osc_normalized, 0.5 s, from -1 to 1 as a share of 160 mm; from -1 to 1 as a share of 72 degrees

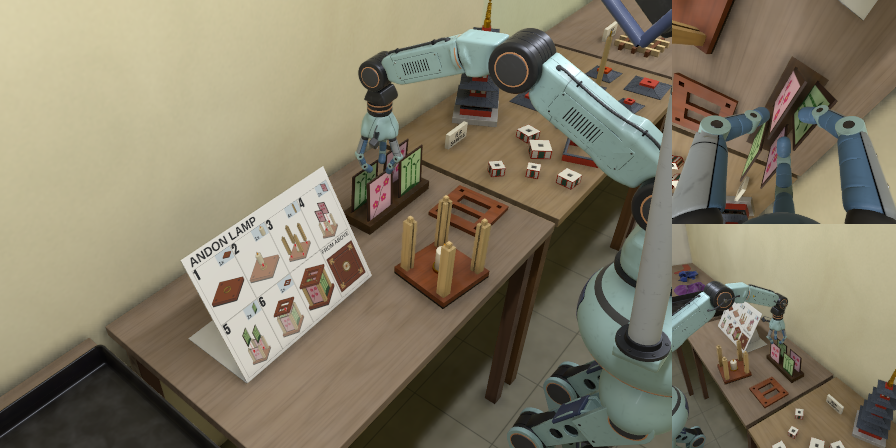R 623 45 175, -4 0 -100, 100 0 -4, 39, tips 0 -27 147, 24 14 147, -24 13 147. Base. Camera -212 1126 1104, 52 -57 -63, -75 -66 -2

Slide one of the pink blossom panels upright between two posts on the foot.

[0.005, 0.004, -0.096, 0.000, 0.000, 0.000, 0.61, 0.000, 0.039, 0.000, -0.027, -0.019, -0.001, 0.028, -0.013, 0.000, 0.000, 0.000, 0.000]
